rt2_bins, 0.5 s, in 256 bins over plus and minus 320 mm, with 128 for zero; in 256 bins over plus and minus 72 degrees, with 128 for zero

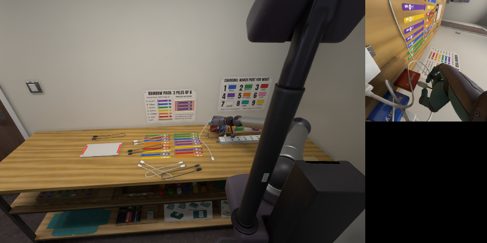R 754 137 125, 87 9 -48, -11 99 -1, 8, tips 18 30 107, 18 63 108, 6 44 64, -10 43 56, -22 42 51. Base. Camera -380 354 823, 85 2 -52, 3 -100 0

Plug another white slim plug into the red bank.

0 128 128 129 128 126 128 231 128 128 128 128 128 128 128 128 130 128 127 131 128 127 130 128 128 128
